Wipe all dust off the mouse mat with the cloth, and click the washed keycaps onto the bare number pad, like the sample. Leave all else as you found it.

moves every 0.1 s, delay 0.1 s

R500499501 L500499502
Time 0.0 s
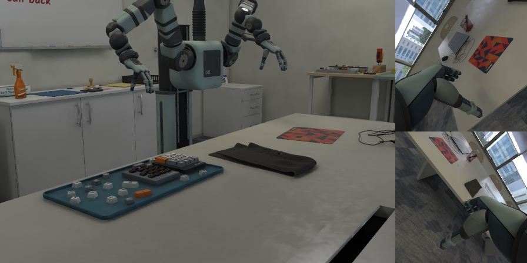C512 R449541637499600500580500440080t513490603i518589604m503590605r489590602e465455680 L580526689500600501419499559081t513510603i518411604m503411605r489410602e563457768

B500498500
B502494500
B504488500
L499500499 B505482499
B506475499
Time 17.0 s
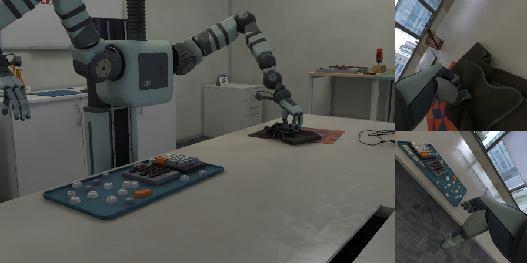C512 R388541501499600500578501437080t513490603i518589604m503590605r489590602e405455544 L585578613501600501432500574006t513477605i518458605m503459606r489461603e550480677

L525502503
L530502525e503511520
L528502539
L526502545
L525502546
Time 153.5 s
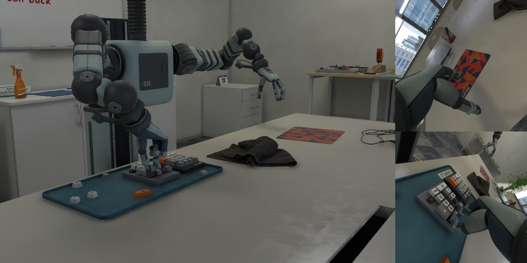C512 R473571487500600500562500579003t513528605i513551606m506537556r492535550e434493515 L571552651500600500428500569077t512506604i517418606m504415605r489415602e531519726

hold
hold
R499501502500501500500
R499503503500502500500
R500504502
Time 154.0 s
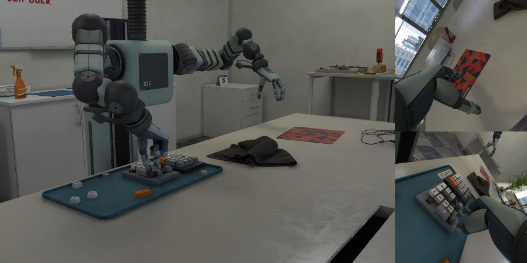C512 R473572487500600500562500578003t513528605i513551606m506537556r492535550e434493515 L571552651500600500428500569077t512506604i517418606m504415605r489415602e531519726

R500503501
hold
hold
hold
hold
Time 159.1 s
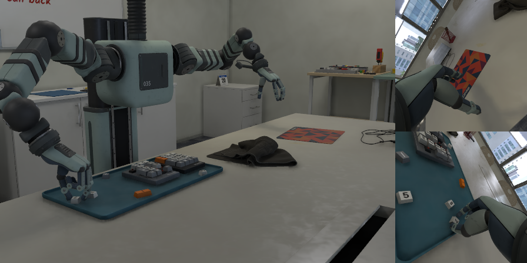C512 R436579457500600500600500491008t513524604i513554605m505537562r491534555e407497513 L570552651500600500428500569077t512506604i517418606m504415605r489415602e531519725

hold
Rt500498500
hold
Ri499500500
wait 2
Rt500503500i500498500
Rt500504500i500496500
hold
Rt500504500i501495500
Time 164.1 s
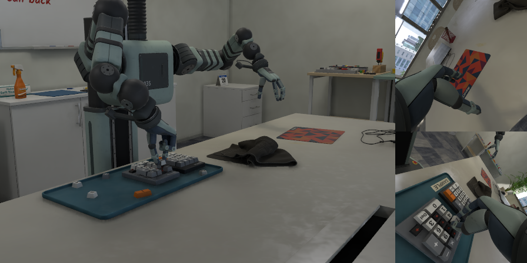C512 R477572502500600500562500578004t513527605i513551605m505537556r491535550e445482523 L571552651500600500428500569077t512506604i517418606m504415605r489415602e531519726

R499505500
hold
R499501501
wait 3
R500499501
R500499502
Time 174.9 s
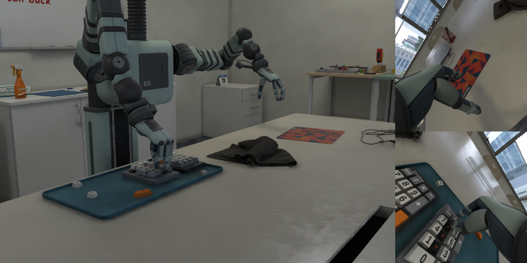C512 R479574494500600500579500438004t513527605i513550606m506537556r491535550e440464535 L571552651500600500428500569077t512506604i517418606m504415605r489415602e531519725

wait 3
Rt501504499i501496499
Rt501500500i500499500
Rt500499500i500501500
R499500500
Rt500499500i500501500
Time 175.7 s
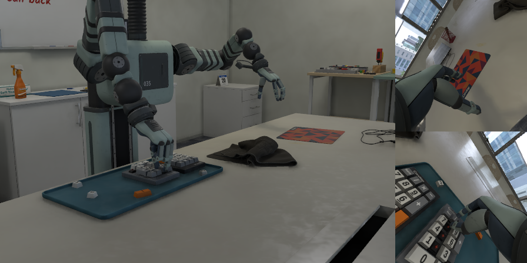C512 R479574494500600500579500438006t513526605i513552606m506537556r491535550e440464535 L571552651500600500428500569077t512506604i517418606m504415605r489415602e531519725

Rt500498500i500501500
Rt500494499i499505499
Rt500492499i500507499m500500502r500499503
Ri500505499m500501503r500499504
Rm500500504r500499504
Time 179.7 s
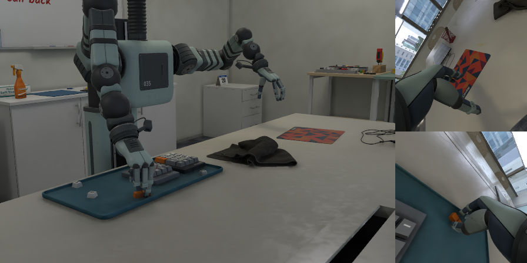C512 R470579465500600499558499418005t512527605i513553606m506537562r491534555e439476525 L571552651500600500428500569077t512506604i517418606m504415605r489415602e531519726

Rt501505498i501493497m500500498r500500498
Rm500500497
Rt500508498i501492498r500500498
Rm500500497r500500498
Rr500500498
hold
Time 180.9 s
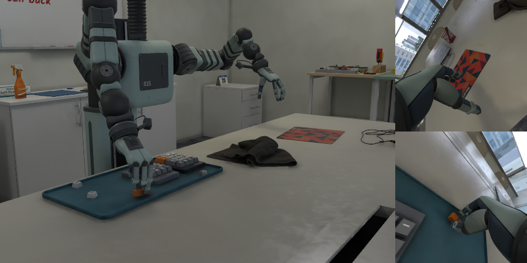C512 R470577465500600500558500419004t513528604i513551606m506537556r491534550e438474526 L571552651500600500428500569077t512506604i517418606m504415605r489415602e531519725

R494480518500472499500
R492488523500463500500
R492495524500459500500
R492499525500458499500
R492500525500458499500
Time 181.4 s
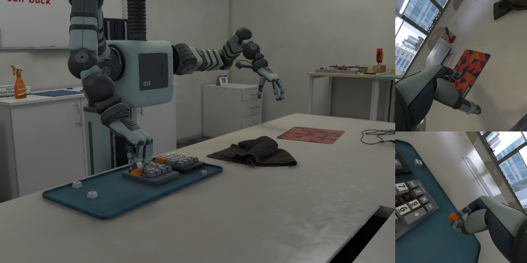C512 R467569474500600500591500458004t513528604i513551606m506537556r491534550e429470526 L570552651500600500428500569077t512506604i517418606m504415605r489415602e531519726

R491501525500458500500
R491502525500458500500
R492503526501459500500
R492503525501460500500
R492502523500463499500
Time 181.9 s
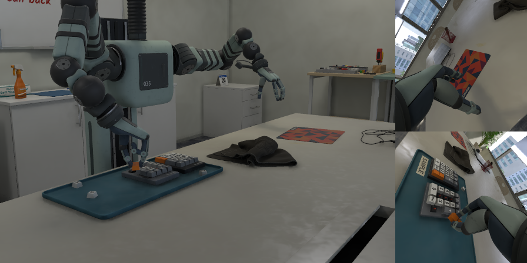C512 R463570488500600500594500533004t513528604i513551606m506537556r491534550e427476522 L570552651500600500428500569077t512506604i517418606m504415605r489415602e531519725

R493502520500468499500
R495502516500475500500
R497502512500483500500
R498501507500490500500
R498500503
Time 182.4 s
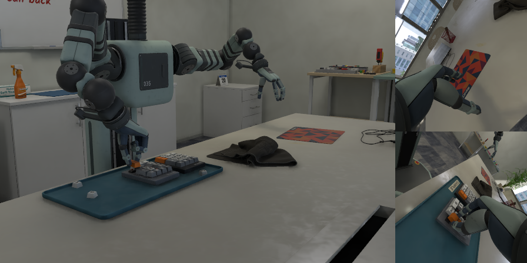C512 R460571497500600500565500576004t513528604i513551606m506537556r491534550e433479521 L571552651500600500428500569077t512506604i517418606m504415605r489415602e531519725

R499499501500499500500
hold
hold
R499500500
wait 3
R498501502500492500500
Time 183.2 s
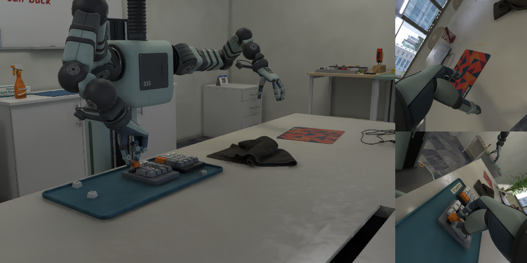C512 R460571498500600500562500579004t513528604i513551606m506537556r491534550e434479521 L571552651500600500428500569077t512506604i517418606m504415605r489415602e531519726

R496503503500486500500
R497504502500489500500
R498503501
R499501501
R499501501
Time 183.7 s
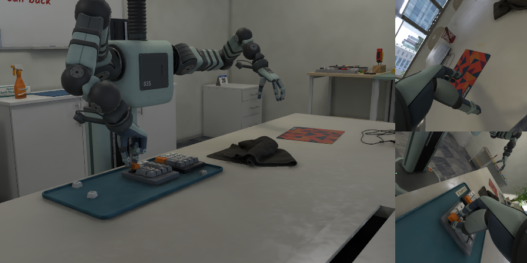C512 R459573498500600500550500587004t513528604i513551606m506537556r491534550e435482520 L571552651500600500428500569077t512506604i517418606m504415605r489415602e531519725

hold
hold
hold
hold
hold
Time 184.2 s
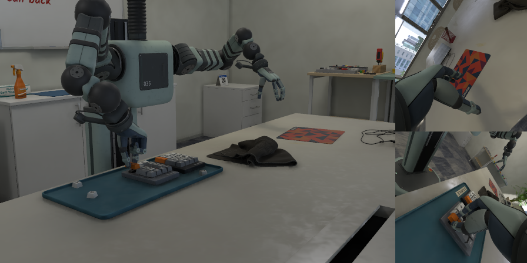C512 R459573498500600500550500587004t513527604i513551606m506537556r491534550e435482520 L571552651500600500428500569077t512506604i517418606m504415605r489415602e531519725

Rt501504499i500497499
Rt500499500i500499500
Ri500501500
hold
Rt500500499i500502500
Rt500499500i500502500
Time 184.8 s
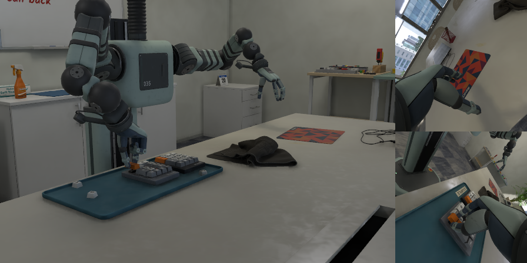C512 R459573498500600500550500587006t512525605i513551605m506537556r491534550e435482520 L571552651500600500428500569077t512506604i517418606m504415605r489415602e531519725

Rt500495500i499507500
Rt500495500i499508500m500500502r500500503
Rt500497500i499508500m500501503r500500504
Ri499506500r500500504
R499499501i500504500m500500502
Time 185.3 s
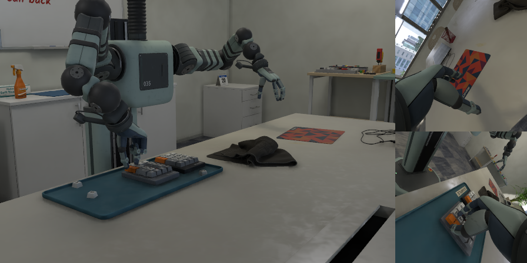C512 R459573498500600500550500586015t512521604i512558605m506538558r491534553e435482520 L571552651500600500428500569077t512506604i517418606m504415605r489415602e531519725

R499496501m499500502r500500502
R493494496i501500500
R481493489i500497500m500499503
R467495481i500496500
R455497474500501499500m500500501
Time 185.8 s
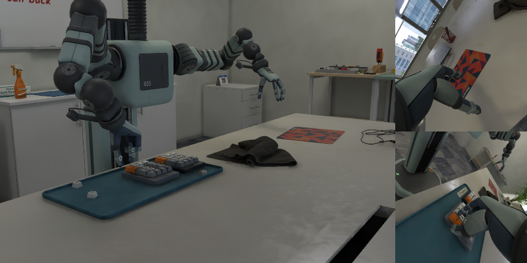C512 R454571495500600500550500586015t512521605i513560605m505537561r491534556e432481519 L571552651500600500428500569077t512506604i517418606m504415605r489415602e531519725

R451499471m500500501
R456502474
R465503480
R475504486
R486502492
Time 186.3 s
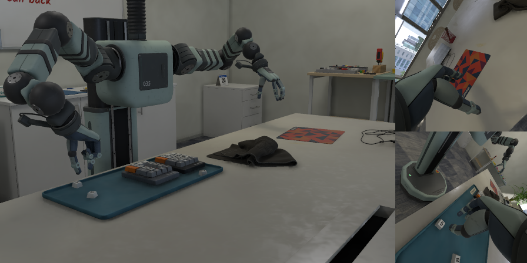C512 R432571482501600500551500586014t512521605i513558605m505537563r491534556e412491514 L570552651500600500428500569077t512506604i517418606m504415605r489415602e531519726

R494501498
hold
R500499501
hold
hold
hold
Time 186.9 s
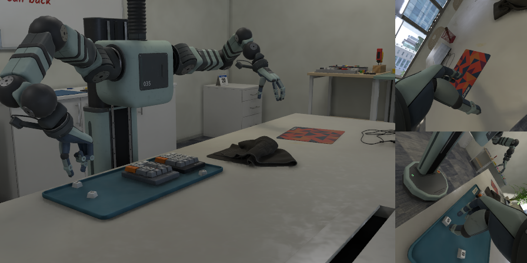C512 R430572481500600500551500586014t512521605i513558605m505537563r491534556e408494514 L570552651500600500428500569077t512506604i517418606m504415605r489415602e531519725

hold
hold
R501499502
hold
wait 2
R499507502500501500500
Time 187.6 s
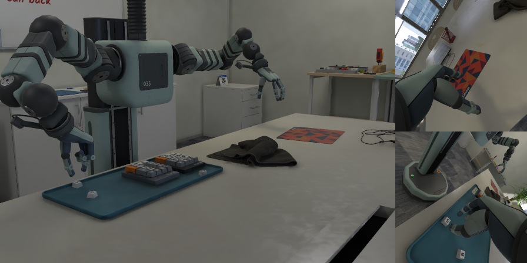C512 R430572481500600500551500586014t512521605i513558605m505537563r491534556e409494514 L570552651500600500428500569077t512506604i517418606m504415605r489415602e531519725

R499514504
R499516503500501500500
R500514502
R500510501
R500505501
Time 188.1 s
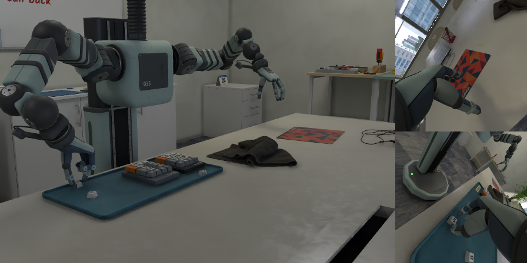C512 R430579482500600500552500585014t512521605i513558605m505537563r491534556e411497513 L570552651500600500428500569077t512506604i517418606m504415605r489415602e531519725

R499502501
hold
Rt500501500
hold
Rt501501500
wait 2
Rt500504500i500497500
Rt500505500i500496500
Rt500505500i500496500
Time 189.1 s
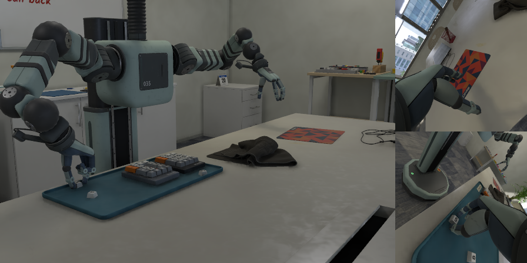C512 R430579482500600500552500585012t512522605i513556605m505537563r491534556e411497512 L570552651500600500428500569077t512506604i517418606m504415605r489415602e531519725

R500500501t500506500i500496500
Rt500507499i500496500
Rt500508499i500496500
Rt500507499i500495500
Rt500504499i500498499
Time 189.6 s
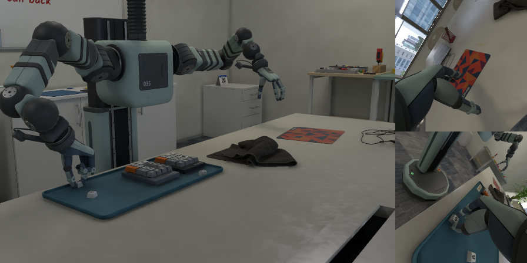C512 R430579482500600500552500585006t512526605i513551606m505537563r491534556e411497512 L570552651500600500428500569077t512506604i517418606m504415605r489415602e531519725

Rt501507498i501494498m500500498r500500498
Rm500500497
Rt501508498i501494498r500500497
Rm500500497
Rm500500497r500500498
Rr500500498
hold
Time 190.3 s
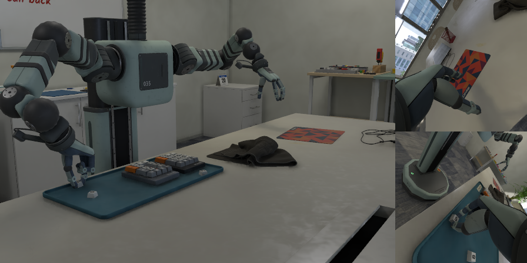C512 R430579482500600500552500585004t512527605i513550605m506537558r491534552e411497512 L570552651500600500428500569077t512506604i517418606m504415605r489415602e531519725

R499498501m500500498r500501498
R499495501
R501487501500502500500
R504476503500505500500
R513473507500514500500
R526478513500529500500
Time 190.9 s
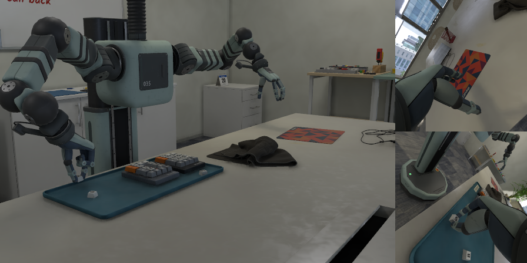C512 R431574482500600500555500583004t512527605i513551605m506537556r491535550e410493514 L570552651500600500428500569077t512506604i517418606m504415605r489415602e531519725

R534487517501540501500e520456519
R536494518501544501500
R536499519500545500500
R536501519500544500500
R536503518500544501500
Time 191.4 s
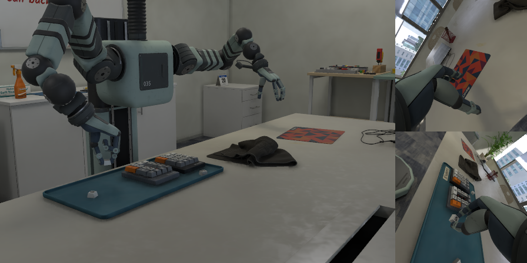C512 R448568490500600500596500530004t512527605i513551605m506537556r491535550e420473524 L571552651500600500428500569077t512506604i517418606m504415605r489415602e531519725

R536504518500544501500
R533504517500541500500
R528504515499535500500
R522504511499528500500
R516503508500520500500
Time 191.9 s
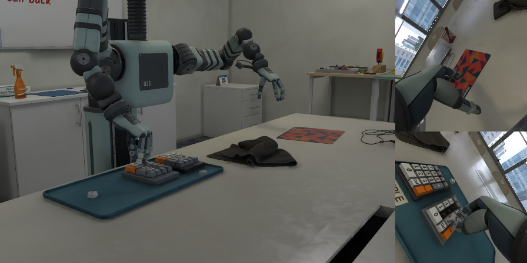C512 R466570499500600500590500456004t512527605i513551605m506537556r491535550e435462536 L571552651500600500428500569077t512506604i517418606m504415605r489415602e531518725

R509502505500512500500
R503500502
R500500500500501499500
hold
hold
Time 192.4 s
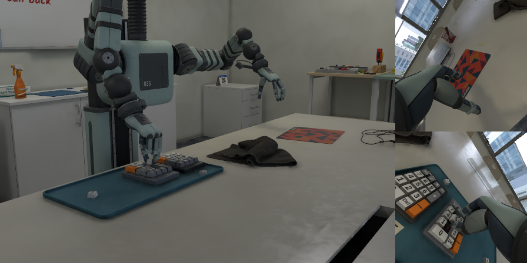C512 R471571501500600500579500438004t512527605i513551605m506537556r491535550e443460541 L571552652500600500428500569077t512506604i517418606m504415605r489415602e531519725

R499499500500500500500
hold
hold
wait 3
R498500499
hold
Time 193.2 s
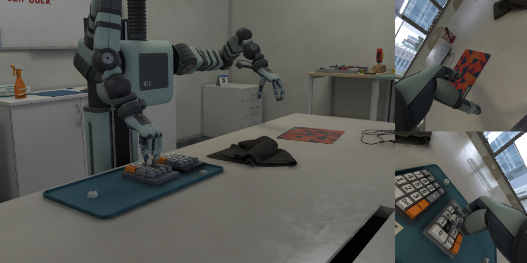C512 R471571501500600500579500438004t512527605i513551605m506537556r491535550e443460541 L571552651500600500428500569077t512506604i517418606m504415605r489415602e531519725

hold
hold
R499503498500503500500
R498506497500505500500
R499506498500504500500
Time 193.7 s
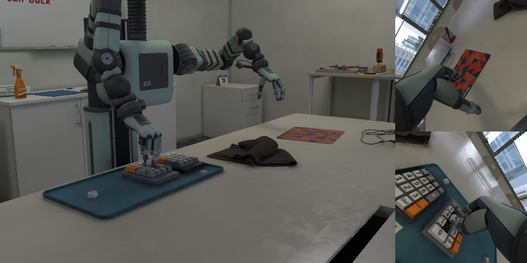C512 R471572500500600500578500437004t512527605i513551605m506537556r491535550e443461540 L571552652500600500428500569077t512506604i517418606m504415605r489415602e531519725

R499505499
hold
R498501500
hold
hold
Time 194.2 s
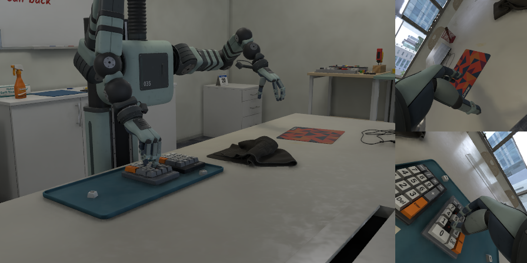C512 R471574500500600500576500434004t512527605i513551605m506537556r491535550e444462539 L571552651500600500428500569077t512506604i517418606m504415605r489415602e531519725

hold
R499499501
hold
R500499501
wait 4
Rt500503499i500497499
Rt501500500i500499500
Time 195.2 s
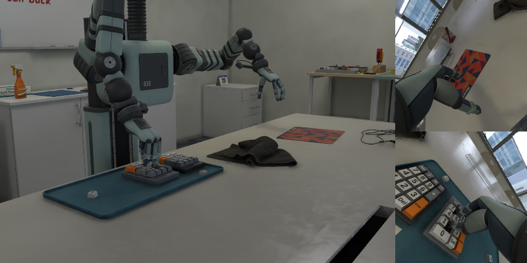C512 R471574500500600500576500434004t512527605i513551605m506537556r491535550e445462539 L571552651500600500428500569077t512506604i517418606m504415605r489415602e531519725

Rt500499500i500501500
hold
Rt500499500i500501500
Rt500498500i500501500
Rt500494500i500505500
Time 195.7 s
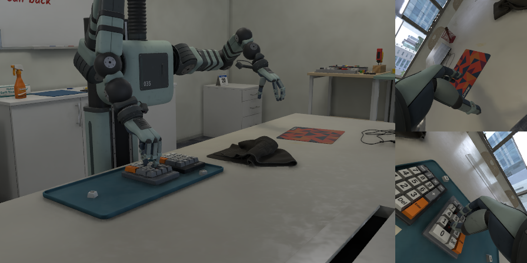C512 R471574500500600500575500434006t513526605i513553605m506537556r491535550e445462539 L571552651500600500428500569077t512506604i517418606m504415605r489415602e531519725

Rt500493500m500500502r500499503
Rt500493500m500501503r500499504
Rt500494500i499504500m500501503r500499504
R499499500t500498500m500501503r500500503
R499496500t500501500i499504500
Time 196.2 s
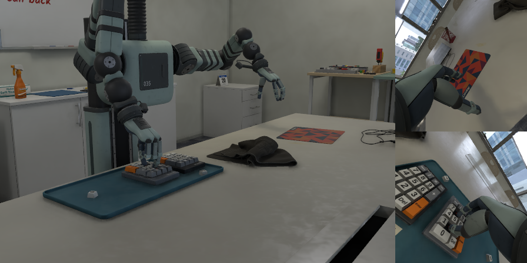C512 R471574500500600500575500434015t513519604i513556605m506538559r491534554e444462539 L571552652500600500428500569077t512506604i517418606m504415605r489415602e531519725

R496490496500503500500t500502500i500501500
R491484490500509500500t500502500m500500501
R481485478500520500500
R469492462500534500500t500501500i500499500
R462500452500542501500m500499501
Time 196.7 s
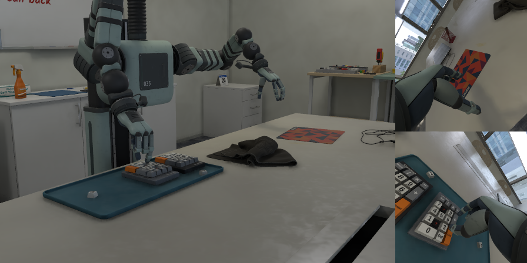C512 R465568494500600500560500420015t513521605i513558605m506538561r491534555e444459543 L571552652500600500428500569077t512506604i517418606m504415605r489415602e531519725

R460504448500546501500
R462506452499543500500
R466507458499538500500m500499501
R472507467500531500500
R481505476500522500500
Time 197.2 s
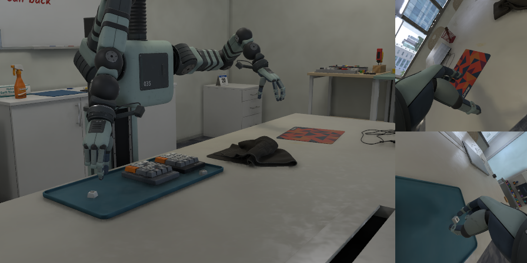C512 R447570469500600500489500401013t513521605i513558605m506537562r491534555e450466538 L571552651500600500428500569077t512506604i517418606m504415605r489415602e531519725

R489503486499513501500
R495501495
R498500500500501500500
hold
hold
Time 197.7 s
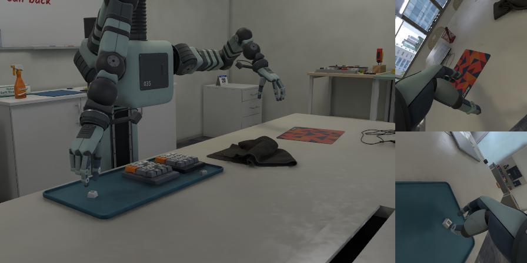C512 R443572464500600500473500404013t513521605i513558605m506536562r491534555e451470535 L571552651500600500428500569077t512506604i517418606m504415605r489415602e531519726

hold
R499507501
R499514502
R499516502
R499513501
R499509501
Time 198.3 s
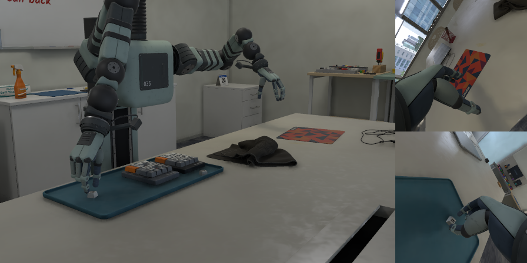C512 R443576464500600500473500404013t513521605i513558605m506536562r491534555e452473533 L571552651500600500428500569077t512506604i517418606m504415605r489415602e531519725

R499505500
R499503500
hold
hold
hold
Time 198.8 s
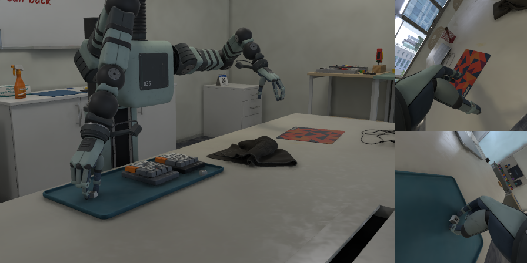C512 R442579464500600500473500404013t513521604i513558605m506536562r491534555e452475531 L571552652500600500428500569077t512506604i517418606m504415605r489415602e531519725

hold
Rt500504500i500498500
Rt500505500i500496500
Rt500505500
Rt500505500i500495500
Rt500504500i501495500
Rt500504500i501494500
Rt500505500i501493500
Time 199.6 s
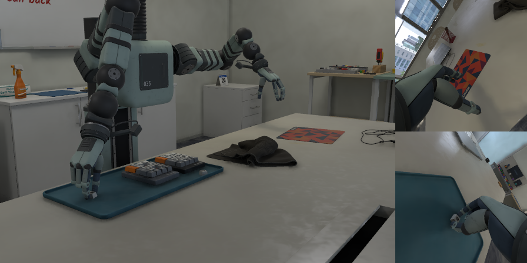C512 R442579464500600500473500404006t513527605i512556606m506536562r491534555e452475531 L571552651500600500428500569077t512506604i517418606m504415605r489415602e531519725

Rt500505500i501492500
Rt500502499i501494498
Rt500505498i501491497m499500498r500500499
Rm500500497r500500498
Rt500508498i501490498
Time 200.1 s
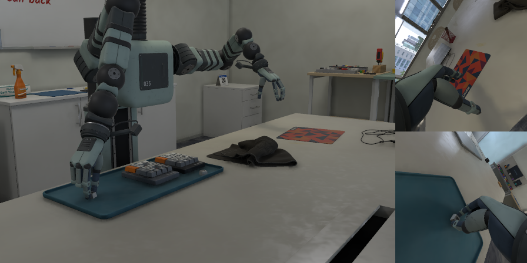C512 R442579464500600499473500404003t513529605i513554606m506536562r491534555e452475531 L571552651500600500428500569077t512506604i517418606m504415605r489415602e531519725

Rt501508498m500500497r500500498
Rm500500497r500500498
hold
R499500501t501507498m500500498r500500498
R499497501
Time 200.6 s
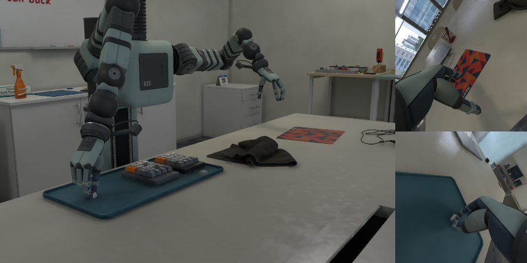C512 R443579464500600499473499404002t513530605i513553606m506536557r491534552e452475531 L571552652500600500428500569077t512506604i517418606m504415605r489415602e531519725

R500488502500497500500
R502476504500492500500m500501499r500501499
R507473508500482500500
R512479514500469499500
R517488517500459499500
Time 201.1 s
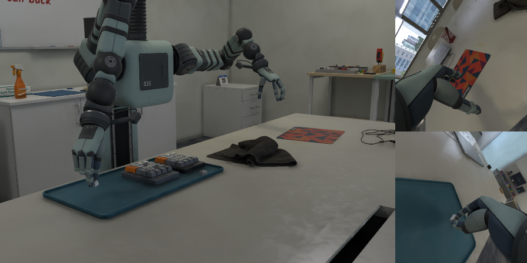C512 R444571466500600500486500401003t513529605i513553606m506537556r491535550e449468535 L571552651500600500428500569077t512506604i517418606m504415605r489415602e531519725

R518495518500455499500
R518498518500455500500
R518500518500455500500
R518500518500454499500
R518500519500454499500
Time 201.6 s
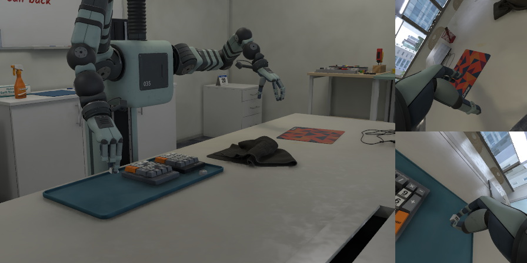C512 R454568475499600500560500420003t513529605i513553606m506537556r491535550e436464534 L571552651500600500428500569077t512506604i517418606m504415605r489415602e531519725

R518500518500455499500
R518501518500455499500
R518502518500455499500
R518502519500454499500
R518503519500455500500
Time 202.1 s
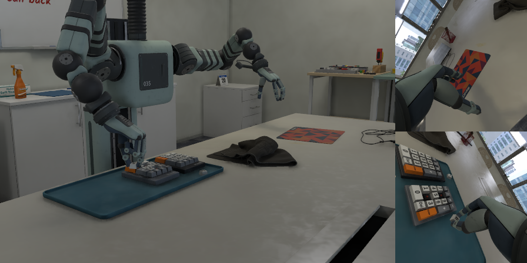C512 R464569485500600500600500492003t513529605i513553606m506537556r491535550e432471526 L571552651500600500428500569077t512506604i517418606m504415605r489415602e531519725

R517503519500456500500
R516503518500458500500
R514503515500464499500
R511502512500472499500
R508501509500479500500
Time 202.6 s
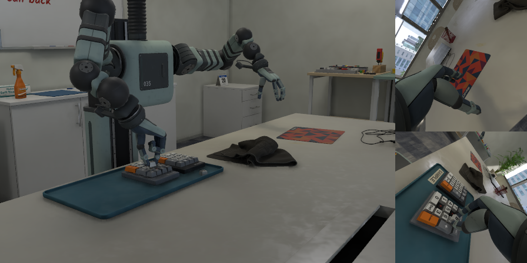C512 R473571494500600500577500564003t513529605i513553606m506537556r491535550e439481521 L571552651500600500428500569077t512506604i517418606m504415605r489415602e531519725

R504500506500488500500
R501500503
hold
R499500500500500500500
hold
